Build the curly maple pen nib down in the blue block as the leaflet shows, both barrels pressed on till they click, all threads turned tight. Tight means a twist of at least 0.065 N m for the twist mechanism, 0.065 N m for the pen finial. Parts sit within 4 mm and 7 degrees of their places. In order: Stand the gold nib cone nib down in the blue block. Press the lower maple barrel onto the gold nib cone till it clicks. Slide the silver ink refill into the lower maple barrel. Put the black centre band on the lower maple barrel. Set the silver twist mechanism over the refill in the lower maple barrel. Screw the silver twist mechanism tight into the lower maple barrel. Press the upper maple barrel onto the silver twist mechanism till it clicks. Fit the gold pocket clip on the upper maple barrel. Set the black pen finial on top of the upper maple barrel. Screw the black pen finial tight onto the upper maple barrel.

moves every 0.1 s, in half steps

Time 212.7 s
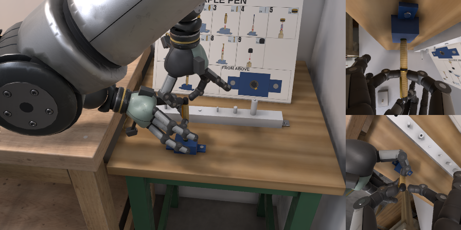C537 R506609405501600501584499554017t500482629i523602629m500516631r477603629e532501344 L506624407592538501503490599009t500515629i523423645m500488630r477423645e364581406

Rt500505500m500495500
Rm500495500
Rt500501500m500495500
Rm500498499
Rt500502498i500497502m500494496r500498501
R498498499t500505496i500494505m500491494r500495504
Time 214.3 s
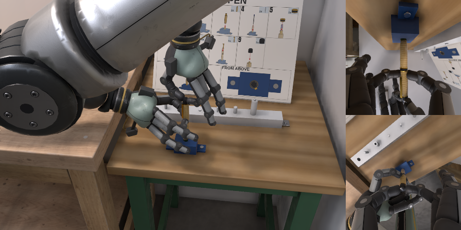C537 R506610405500600501573501432008t500485628i523581643m500511630r477582643e535506344 L506624407592538501503490599009t500515629i523423645m500488630r477423645e364581406

R498498499501604502500r500497501
R498498499501598502500i500498501r500496502
R497498497500560500500
hold
hold
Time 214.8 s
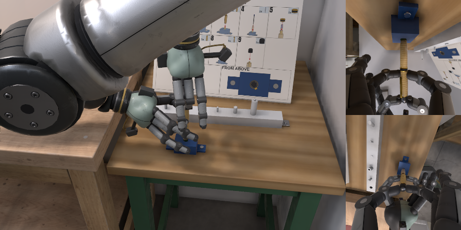C537 R506610405500600502515501401008t500485628i523577645m500511630r477578645e537509343 L506624407592538501503490600009t500515629i523423645m500488630r477423645e364581406

R498498499500500500500
R499498498
Rt500505498m500493496
Rt500502499m500497499
R498498499500498500500t500499500m500501500
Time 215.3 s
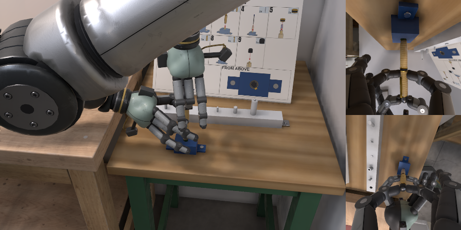C537 R506609405500600501515501401009t500485628i523577645m500512631r477578645e537509343 L506624407592538501503490599009t500515629i523423645m500488630r477423645e364581406

R498498499500494500500
R498498499500486500500t500499500
R499498498502450499500t500499500m500501500e490488503
R499498498501414498500t500497500m500502500
R499498496501396498500t500496500m500502500
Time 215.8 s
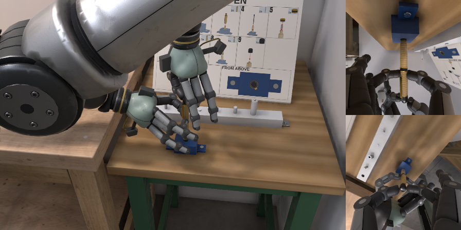C537 R506609405501600502558501419014t500483628i523577645m500514631r477578645e535507344 L506624407592538501503490600009t500515629i523423645m500488630r477423645e364581406

R498498499499394498500t500498500
R499498498499394498500i500512494m500502500r500512493
R498498499500394500500i500517491r500518489
R498498499500392500500t500501501i500518489r500519488
R499498498501394498500i500512491r500514490
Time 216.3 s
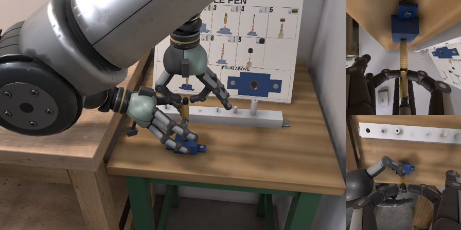C537 R506610405500600501600500507017t500481629i523595636m500516631r477596635e533503344 L506624407592538501503490599009t500515629i523423645m500488630r477423645e364581406

R500498500501394498500i500509493
R498498499500400500500i500506495r500505496
R498498499500438500500
R499498498502478499500
Ri500501499
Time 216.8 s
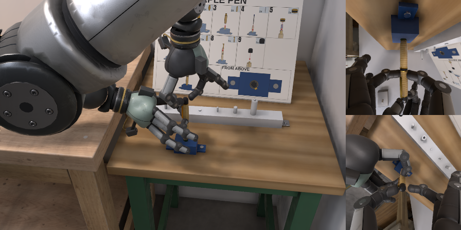C537 R506610406500600502579499561017t500482629i523601631m500516631r477602629e532501344 L506624407592538501503490600009t500515629i523423645m500488630r477423645e364581406

R498498499500500500500i500502498
hold
hold
Rt500502500i500502498m500498500
Rt500505500m500495500
Rm500495500
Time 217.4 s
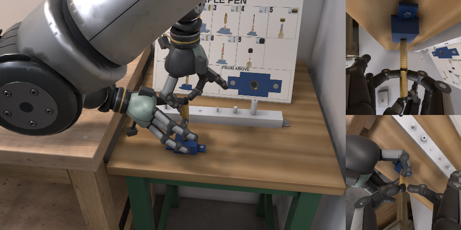C537 R506610406500600502579499561014t500483629i523600631m500515631r477602629e531501345 L506624407592538501503490600009t500515629i523423645m500488630r477423645e364581406

Rt500499500m500495500
Rt500502498i500502498m500494497
Rt500510493i500499500m500484489r500495504
Rt500517488i500497503m500476481r500494505
Rt500518488i500495504m500475480r500494505
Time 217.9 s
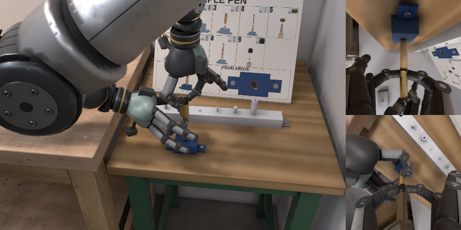C537 R506610406500600502579499561008t500485628i523597634m500511630r477599632e532501345 L506624407592538501503490600009t500515629i523423645m500488630r477423645e364581406

R497496497500506500500t500518488i500495504m500474480r500494505
R497496497500538500500i500495504r500494505
R499496498500572500500t500518488i500495503r500493505
R499498498500588500500m500473479r500494504
R498498499501590502500i500497502
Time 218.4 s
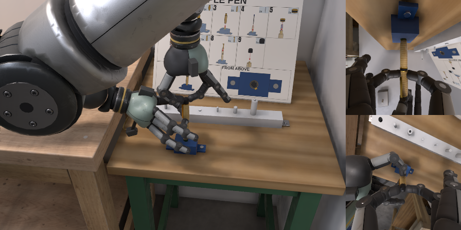C537 R506610406501600502598499520008t500486628i523589640m500512630r477590639e533503344 L506624407592538501503490599009t500515629i523423645m500488630r477423645e364581406

R497496497501590502500i500494503r500496502
R499498496501584502500r500496502
R499498496500552500500r500496502
Ri500495502r500495502
R498498499
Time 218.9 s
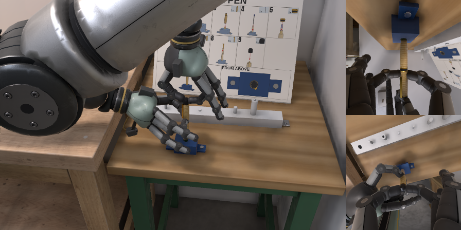C537 R506610405501600502593500463007t500486628i523582643m500511630r477583643e534505343 L506624407592538501503490599009t500515629i523423645m500488630r477423645e364581406

Ri500495502r500495502
R498498499500506500500
R499498498501540502500e500500500
R499498496501568502500
R497498497500550500500
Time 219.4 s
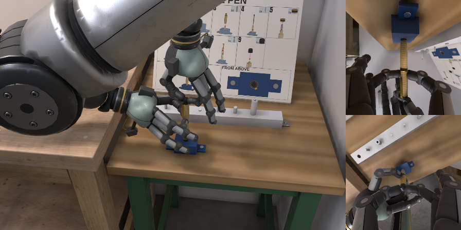C537 R506610405500600502580501440007t500486628i523578645m500511630r477579644e535505343 L506624407592538501503490599009t500515629i523423645m500488630r477423645e364581406

R498498499
hold
hold
R499498496501540502500
R497498497501572502500
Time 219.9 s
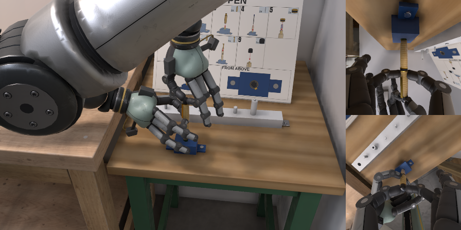C537 R506610405500600502567501426007t500486628i523578645m500511630r477579644e535506343 L506624406592538501503490599009t500515629i523423645m500488630r477423645e364581406

R498498499500552500500
R498498499500518500500 Lm500528475
R498498499500504500500
hold
R499498496500506500500
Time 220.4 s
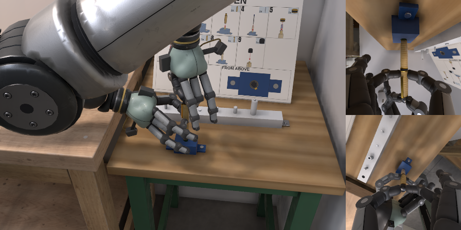C537 R506610405501600502548501412007t500486628i523578645m500511630r477579644e536507344 L506624406592538501503490599010t500515630i523423645m500488630r477423645e364581406

R499498496500540500500
R497498497501568502500
R498498499501550502500
Lt500483489m500528476
hold
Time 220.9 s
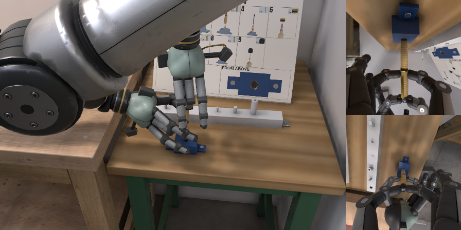C537 R506610405500600502515502401007t500486628i523578645m500511630r477579644e537509343 L506624406592538501503490599010t500516630i523423645m500488629r477423645e364580406

hold
Rt500514491m500477483r500498501 Lt500491495m500516490
Rt500511493m500481487 Lt500501500m500501500
Rt500509495m500484490 Lm500501500
Rt500508496m500486491 Lm500499500
Rt500507496m500487492 Lt500501500
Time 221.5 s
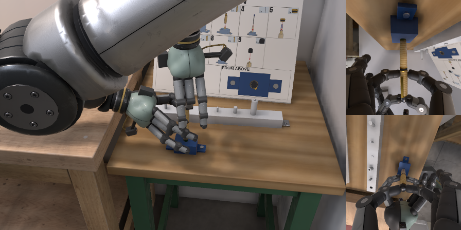C537 R506610405500600502515502401008t500486629i523578645m500511630r477577645e537509343 L506624407592538501503490599013t500517631i523423645m500487630r477423645e364580406

Rt500506497m500489493 Li500498499m500499500r500498499
Rt500505497m500489494 Lt500505499i500495498m500495500r500495498
Rm500490494 Lt500507499i500486493m500490500r500486493
Lt500509500i500484491m500488500r500484491
Rt500505498m500491495 Lt500506500i500487491m500493501r500487491
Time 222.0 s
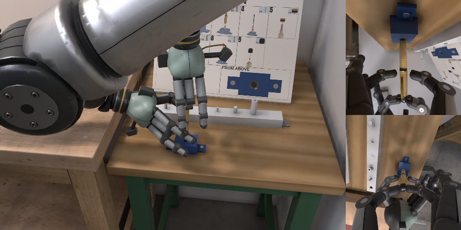C537 R506610405500600502515502401008t500486629i523578645m500511630r477577645e537509343 L506624407592538501503490599028t500523630i523410639m500478630r477410639e364580406

Lt500504499i500489492r500489492
Li500492494r500492494
hold
Li500497498r500497498
Rm500492495 L494500495500492500500
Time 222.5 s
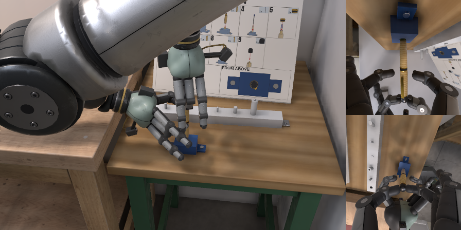C537 R506609405500600502515502401009t500485629i523578645m500511630r477577645e537509343 L506624407592538501503490599034t500527629i523398630m500475631r477398630e364581406

L485502492500478500500i500499499r500499499e491514497
L478502490500470500500e488520495
L478502488499466498500e491524492
L478504490499466498500i500498498r500498498e498528488
L478504490500466500500
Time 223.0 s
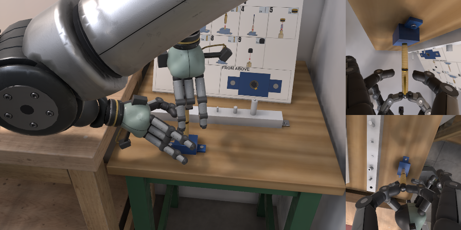C537 R506609405500600502515502401009t500485629i523578645m500512630r477577645e537509343 L501625405589538525476490597035t500527629i523399631m500475631r477399631e362586405

L483502493500474500500
Li500497497r500497497
hold
hold
hold
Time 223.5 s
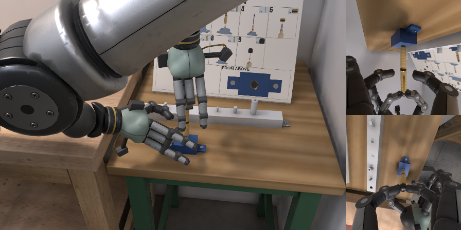C537 R506610405500600502515502401009t500485629i523578645m500512630r477577645e537509343 L499625405585538535466490593035t500527629i523399631m500475631r477399631e362589403

R499498496499464498500
R499498496499426498500
R497498497500414500500
R498498499500412500500
R499498498501412498500
